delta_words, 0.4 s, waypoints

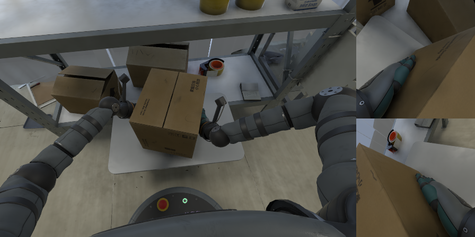R 30 572 343, -80 37 46, 57 70 43, 29, tips 55 104 74, 26 143 97, 4 153 101, -18 145 97, -40 123 85. L -73 572 365, 91 41 3, 37 -77 -52, 29, tips 55 -104 74, 26 -143 97, 4 -154 102, -18 -145 97, -40 -124 85. Camera 959, 0 86 51, 100 0 0

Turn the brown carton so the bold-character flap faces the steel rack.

R left 12 up 40 near 1 ccw 15 close 1t501499501i501501497m500499501r500500500l500500500 L right 11 up 38 near 24 ccw 13 open 1t502501501i501499497m500503503r500501501l500500500
